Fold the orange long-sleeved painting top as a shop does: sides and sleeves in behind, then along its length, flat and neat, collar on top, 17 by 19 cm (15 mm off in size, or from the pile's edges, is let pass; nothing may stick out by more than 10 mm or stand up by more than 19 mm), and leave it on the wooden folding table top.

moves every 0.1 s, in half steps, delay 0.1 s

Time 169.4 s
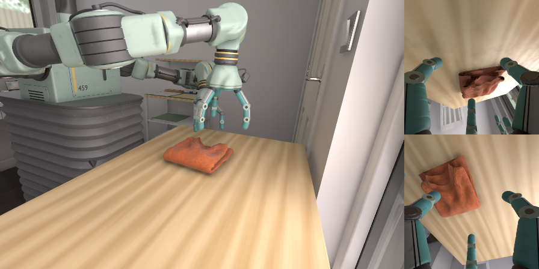C518 R515532384498600506514506401125t500429646i561535647m439535647e456487347 L508552442500586450600502504118t500567647i558466647m442467647e485515537

R490496471504534501500 L516490505494502511500
R491496472504534501500 L517492504494502511500
R490498471503536503500 L517494504497504510500
R489498473503536503500 L516494503497504510500
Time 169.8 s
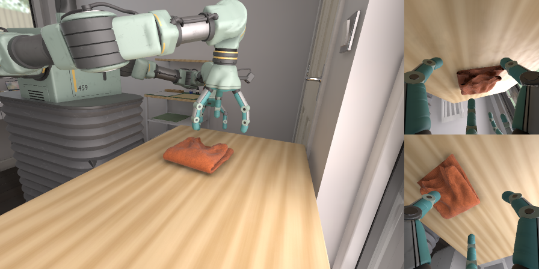C518 R515532380499600508496508400125t500429646i561535647m439535647e454489343 L511551443494585447600508503118t500567647i558466647m442467647e485515537

R488498470503538503500 L517494501497504510500
R488496470503538503500 L517494501497502510500
R487496469503538503500 L517494501498502512500
R487498469503540503500 L517494501498502512500
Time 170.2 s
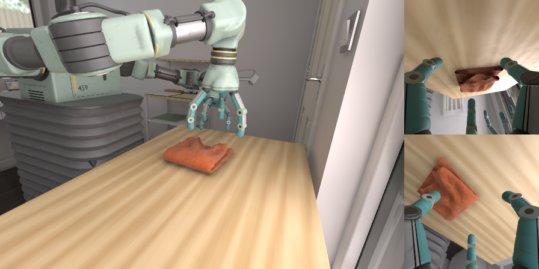C518 R513532375499599510473509404125t500429646i561535647m439535647e452490339 L514551444488583446599515500118t500567647i558466647m442467647e487515535

R487498469504540501500e488524477 L517496501498504512500
R485498467505542504500 L518496499498504509500e512494482
R485498467505540504500 L517496498498504509500
R486496466503542503500 L514494498498502509500
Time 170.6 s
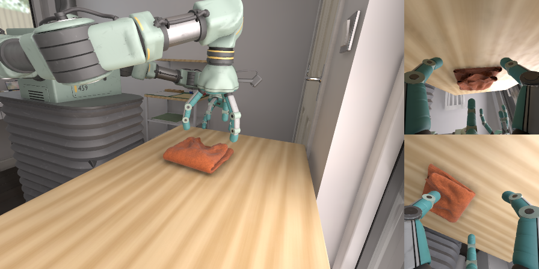C518 R511532369500599513450511414125t500429646i561535647m439535647e449493334 L518550444481582445598521498118t500567647i558466647m442467647e488514533

R485500467503542503500 L513496500498502509500
R484500469503542503500e482508475 L513498500499502507500e508500486
R482498468505542504500 L513496497498502506500
R482498468505542504500 L511496496499502504500
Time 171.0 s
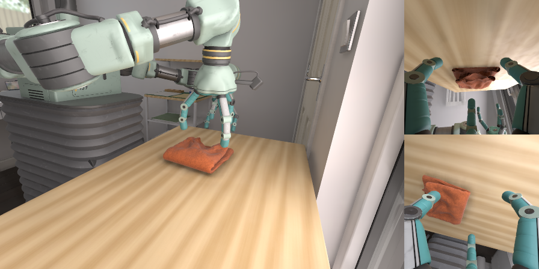C518 R509532364502599514430512429125t500429646i561535647m439535647e446495329 L520550444476580445596526496118t500567647i558466647m442467647e490514531

R482496468506542505500 L508496496499502504500
R482498468507540508500 L506498499
R482500468508540509500 L503498500500500503500
R482502468507540511500
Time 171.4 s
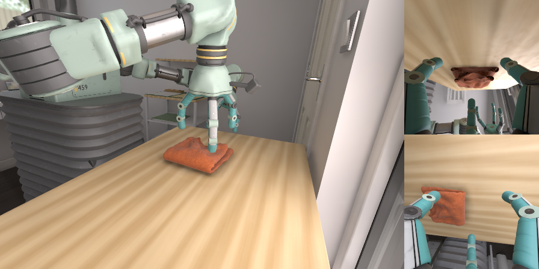C518 R506532358502598518413511452125t500429646i561535647m439535647e443496325 L522550443474579445596528496118t500567647i558466647m442467647e491514529

R482502468507538511500
R482500468508538509500e484504482
R482502468508538509500e484504482
R482502468508538509500
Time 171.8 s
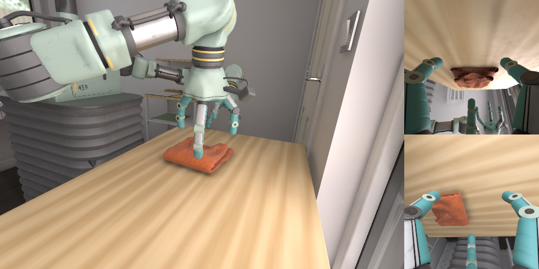C518 R504532353501598522405507471125t500429646i561535647m439535647e439498321 L522550443474579445596529496118t500567647i558466647m442467647e491513529

R481504469507538511500
R481504469508536509500
R481504472508536509500
R481504472508536509500
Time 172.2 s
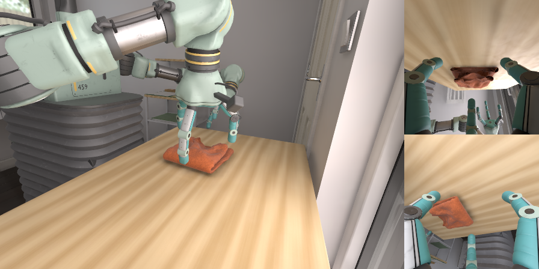C518 R501534348500596526400502493125t500429646i561535647m439535647e436500318 L522550443474579445596529496118t500567647i558466647m442467647e491513529

R481504472507536511500
R481504472505534509500
R481504472507532508500
R482506475507532508500
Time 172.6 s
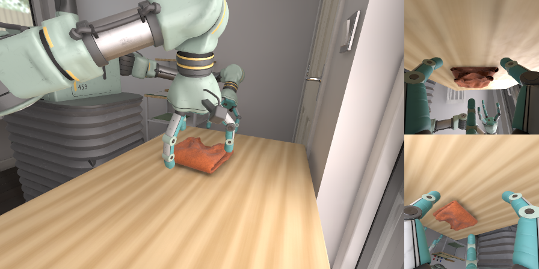C518 R498535344501595530401497514125t500429646i561535647m439535647e432502315 L522550443474579445596529496118t500567647i558466647m442467647e491513529

R482506475507532508500
R483504476507530508500
R485504477505528507500e484504487
R485504477505528507500
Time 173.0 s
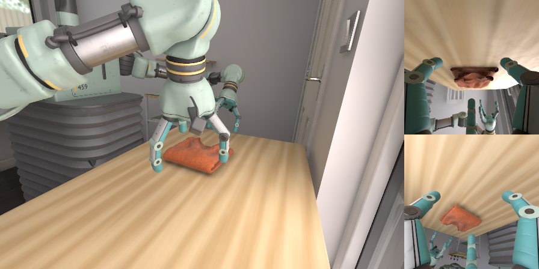C518 R496536339502594533405491531125t500429646i561535647m439535647e429505312 L522550443474579445596529496118t500567647i558466647m442467647e491513529

R484504479505528507500
R484504479505526507500
R485504480505524507500
R485504483505522507500
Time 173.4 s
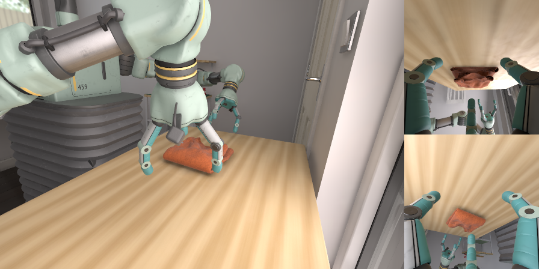C518 R494537335504593536413486547125t500429646i561535647m439535647e425506310 L522550443474579445596529496118t500567647i558466647m442467647e491513529

R487504484505522507500
R486502486503520505500
R487502487505518504500
R489502488503516503500
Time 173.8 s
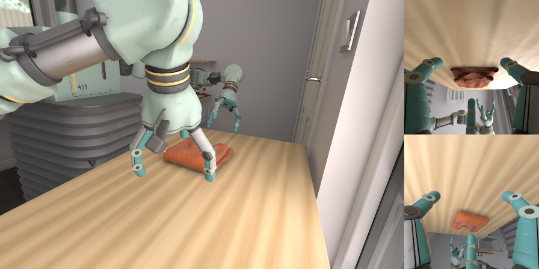C518 R492538333505593537419482556125t500429646i561535647m439535647e423508308 L522550443474579445596529496118t500567647i558466647m442467647e491513529

R490502490503516503500
R492500491502514504500
R492500494
hold
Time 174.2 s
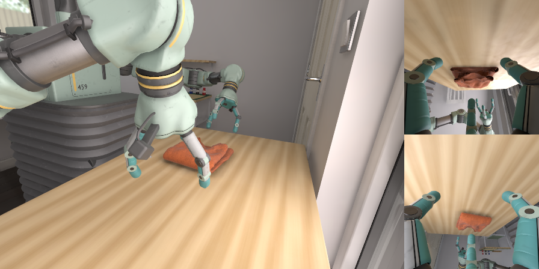C518 R491538331507592538424480562125t500429646i561535647m439535647e421509307 L522550443474579445596529496118t500567647i558466647m442467647e491513529

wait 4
R499496502
R500496503
L499498502
hold
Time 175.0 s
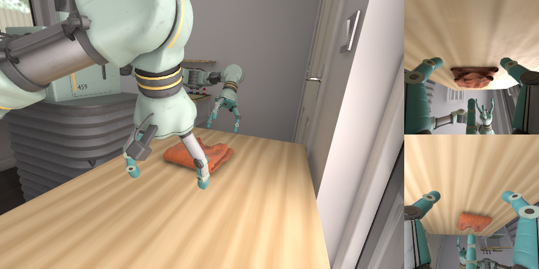C518 R491538331506592538424479562125t500429646i561535647m439535647e421509307 L522550443474579445596529496118t500567647i558466647m442467647e491513529

hold
hold
R498498512498502499500t500506500i497499499m504498500 L497496500
R501498521497502500500t500514500i491495499m511494500
R502498535494504501500i490494500
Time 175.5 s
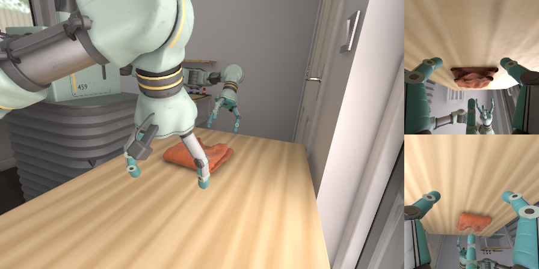C518 R491538332507592538425480563120t500432646i559534647m441534647e421510308 L522550443474579445596529496118t500567647i558466647m442467647e491513529

R505498542493506502500i489494500m510494500
R505498551492506504500t500504500i495497500m504497500
R506498556492508504500t500503500i496497500m504497500
R507498562491508505500t500499500i499499500m501499500
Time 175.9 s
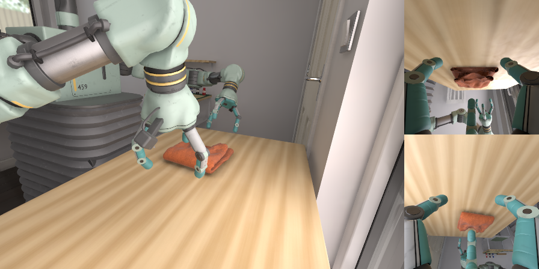C518 R492539339506594534427481566096t500443646i548528646m451528647e424510310 L522550443474579445596529496118t500567647i558466647m442467647e491513529

R507498565489508504500t500503500i487493499m513493499
R508500570489508504500t500501500i498499500m502499500e532490524
R506500572487508503500t500507500i493496500m508496500e534486525
R508502573489510504500t500502500i505503500m496503500e540484530
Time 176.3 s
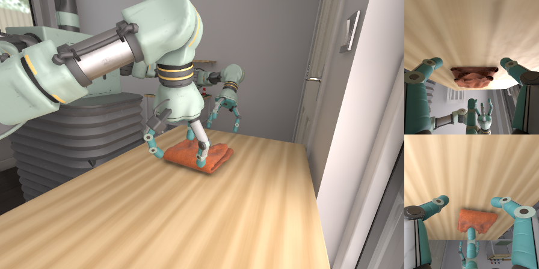C518 R494539351505596528431484570085t500445646i542524646m458524646e430509314 L522550443474579445596529496118t500567647i558466647m442467647e491513529

R508502573489510504500i504502500
R507504575488510506500
R505504573486510504500e543486540
R503506572486510504500e544486544
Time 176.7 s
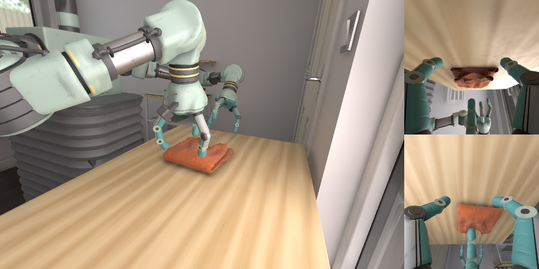C518 R495540363504598520436487575089t500447646i545526646m455526646e437508320 L522550443474579445596529496118t500567647i558466647m442467647e491513529

R503510569486510504500e540486543
R503514567489508504500e540484543
R504516562489508504500
R502520558489508504500
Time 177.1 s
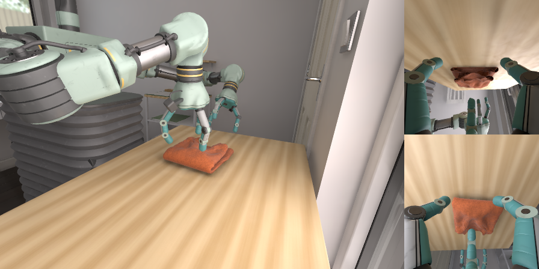C518 R496542375502599512440492580089t500447646i546526646m455527646e443505327 L522550444474579445596529496118t500567647i558466647m442467647e491513529

R502520555489508504500
R499520548490508502500e528492538
R499520543490506502500
R500516536493504502500
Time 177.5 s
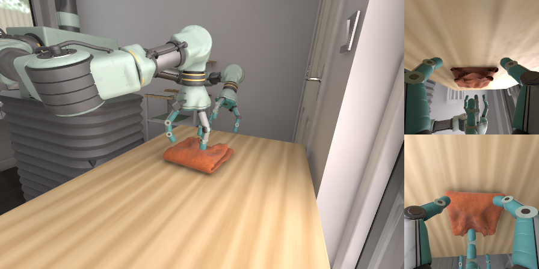C518 R497546384500600505444496583089t500447646i546526646m455527646e449504333 L522550444474579445596529496118t500567647i558466647m442467647e491513529

R499514530494504501500
hold
hold
R497498500500500500500
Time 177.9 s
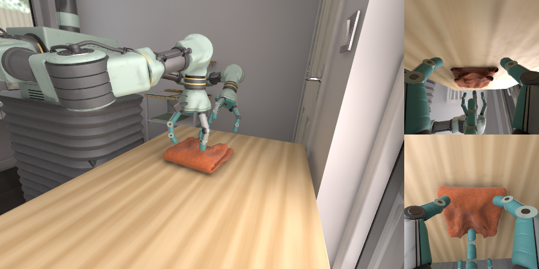C518 R497549389500600502446498584089t500447646i546526646m455527646e451504337 L522550444474579445596529496118t500567647i558466647m442467647e491513529

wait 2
R498500499
R498504499
R497510500
R496514499
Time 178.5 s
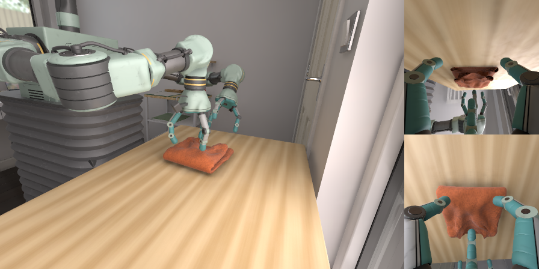C518 R497549389500600502446498584089t500447646i546526646m455527646e451505337 L522550444474579445596529496118t500567647i558466647m442467647e491513529

R496516499
R497518497
R497518500
R497520500
